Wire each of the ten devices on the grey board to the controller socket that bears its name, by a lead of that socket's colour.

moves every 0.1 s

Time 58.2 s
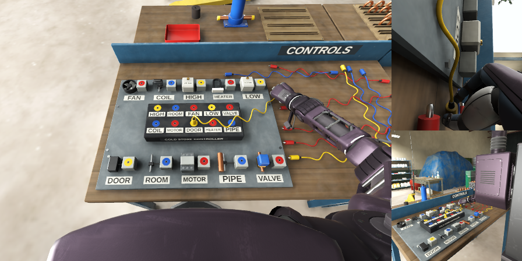C562 R583647367535569563423483562006t512525605i513551606m506537563r492534556l482533550e593587268 E500562

Rt501509497i502490496m500500497r500500498l500500498
Rt501513496i502487495l501500498
R499498499i502489496m500500497r500500497l501500498
R498491499t501513496i502488496m500500497l501501498
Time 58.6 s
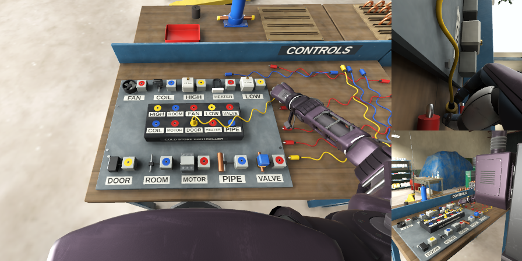C562 R583647367535569563423483562004t513526604i513550605m506537560r492534554l482533548e593587268 E500562

R497482499r500500498
R494475497m500500497r500500498l500500498
R491471494
R489475493m500500497r500500498l500500498
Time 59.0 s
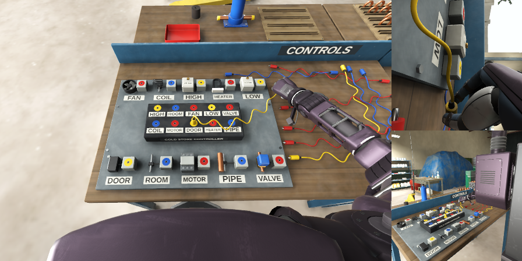C562 R581638366536569563423483562004t513527604i513550606m506537556r492534551l482533546e596585265 E500562

R490482494
R493490497m500500498r500500498l500501498
hold
Rm500501498r500501498
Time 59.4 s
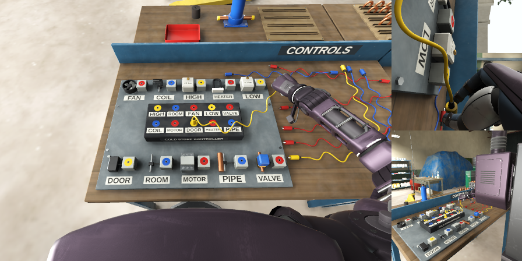C562 R579633365536569563423483562004t513527604i513550606m506537554r492534549l482534544e598584263 E500562

hold
R499498499
R496491498
R493482496500500501500r499501499l500501499
R488470493498500503500
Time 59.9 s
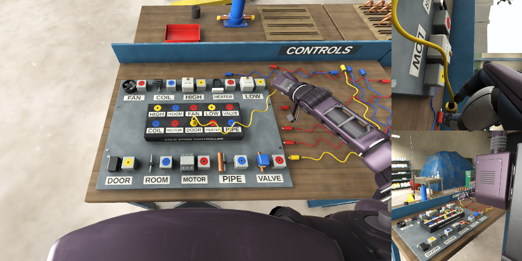C562 R578629364535569563424483562005t513527604i513550606m506538553r492535548l482534543e599583262 E500562

R482461490496499506500
R471456485494499509500
R461458480491499512500
R452466475489498514500e506484502
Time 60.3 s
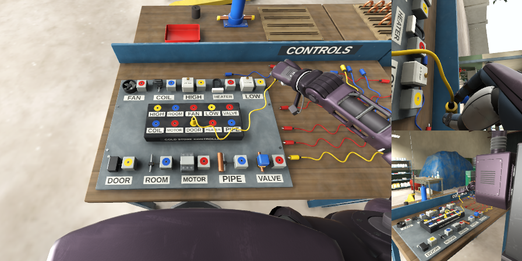C562 R567613359526578557425479563005t512527604i513550606m506538553r491536547l482535543e603576261 E500562

R445477471487497515500
R441489469485495516500
R438495468484494517500
R438498468483493516500
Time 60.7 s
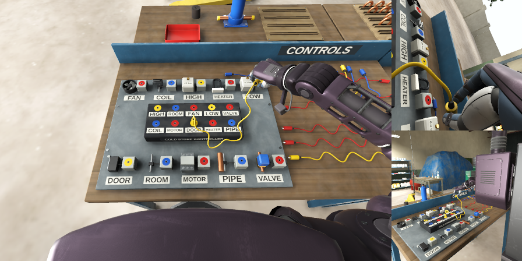C562 R543607346504591541427475564005t512527604i513550606m506538553r491536547l482535543e602575264 E500562

R438499468481492515500
R438500469480490514500
R438500469480489513500
R436500468479488511500
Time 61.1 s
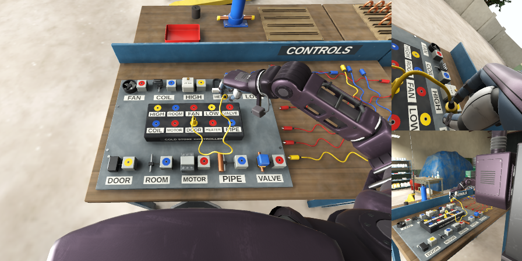C562 R516607332481597514424477561005t512527604i513550606m506538553r491536547l482535543e595581273 E500562

R437499469480487509500
R437500469480486507500
R437500469481485506500
R436500469481485504500
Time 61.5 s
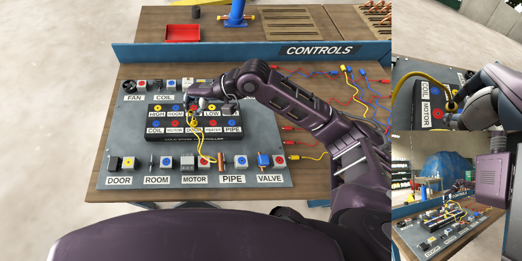C562 R490607319471594481415484550005t512527604i513550606m506538553r491536547l482535543e579588285 E500562

R436501469483485502500
R436502468485485500500
R438505469486486499500t503512497
R442513471488487498500
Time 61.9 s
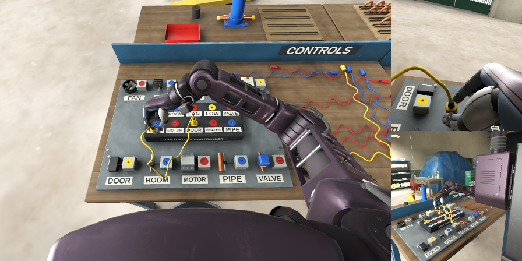C562 R464608305477586454406493534005t512527604i513550606m506538553r491536547l482535543e556592295 E500562

R448521474490489498500
R457530478492491498500
R465536482494493498500
R475536487496495499500
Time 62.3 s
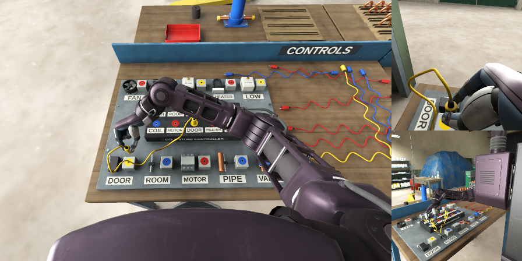C562 R446620296487580441402500520005t514527605i513550606m506538553r491536547l482535543e536596295 E500562

R484531491498497499500
R492522495
R496513498
R498505499
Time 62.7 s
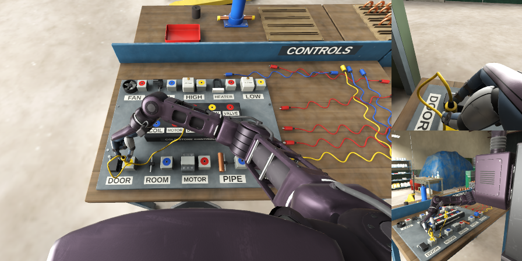C562 R442629293490579439402501518005t514527605i513550606m506538553r491536547l482535543e531599292 E500562

Rt501512496
hold
R500500500
hold
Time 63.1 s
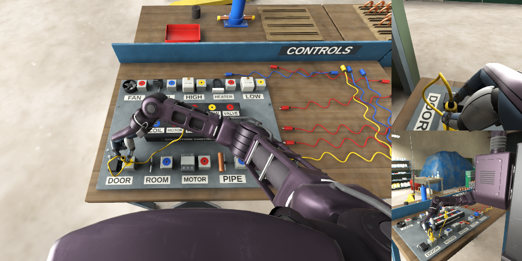C562 R442630293490579439402501518005t514527604i513550606m506538553r491536547l482535543e530599292 E500562

hold
hold
hold
hold
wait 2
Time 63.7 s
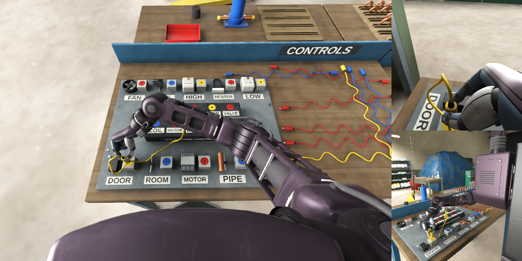C562 R442630293490579439402501518005t514527604i513550606m506538553r491536547l482535543e530599292 E500562

Rt500512496
hold
R501503499
R502505497
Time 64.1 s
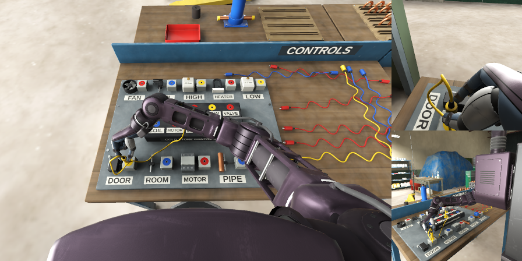C562 R442631293490579439402501518005t513527604i513550606m506538553r491536547l482535543e531600292 E500562

R505504492500500501500
R508501488
R510500486500500501500
R509501486
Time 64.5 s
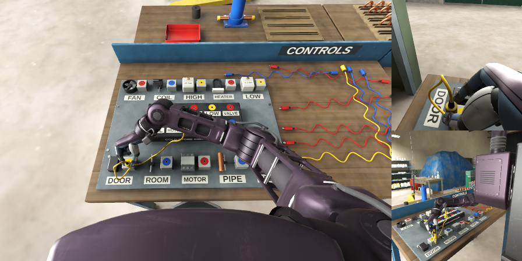C562 R445631289488579439402499518005t513527604i513550606m506538553r491536547l482535543e535602290 E500562

R508505488500500501500
R506507491e509503496
R503505494e506501498
R501500497500500501500
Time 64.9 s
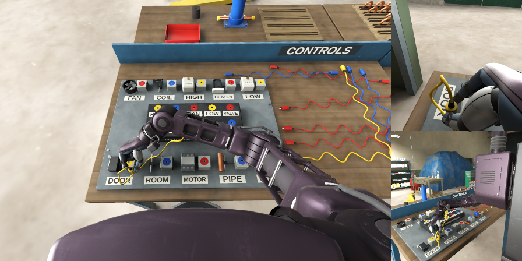C562 R447633285488579439402498518005t513527604i513550606m506538553r491536547l482535543e538604288 E500562

R499492500
R496486504
R491490511
R488497516
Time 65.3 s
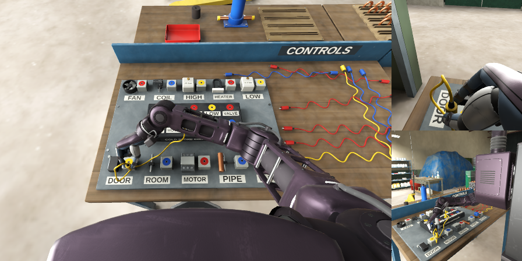C562 R445630288487578439402498518005t513527604i513550606m506538553r491536547l482535543e537602290 E500562

R487501517
R489502514
R493501508
R497500503
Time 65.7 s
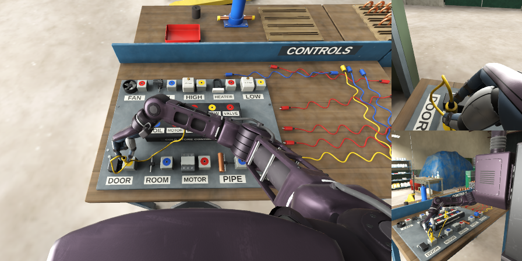C562 R442630293487578439402498518005t513527604i513550606m506538553r491536547l482535543e532600291 E500562

hold
hold
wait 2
R500501499
hold
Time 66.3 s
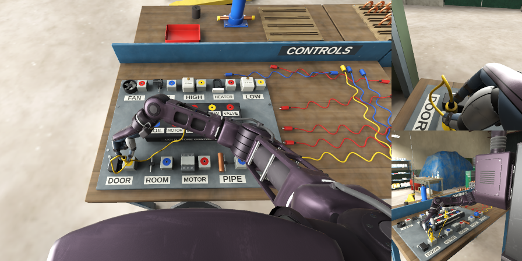C562 R442630293487578439402498518005t513527604i513550606m506538553r491536547l482535543e531600291 E500562

hold
R500498499
R501490495
R501479491500499500500
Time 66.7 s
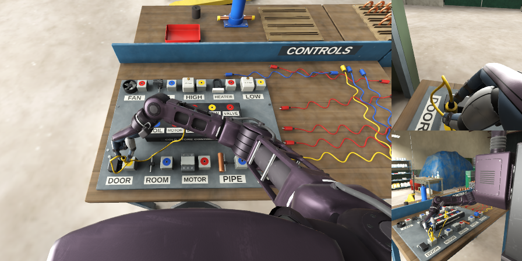C562 R442628292487578439402498518005t513527604i513550606m506538553r491536547l482535543e532600291 E500562

R501468486500497500500
R501463482500494500500
R502468474500491499500e501482515
R503480467500489499500e500484513
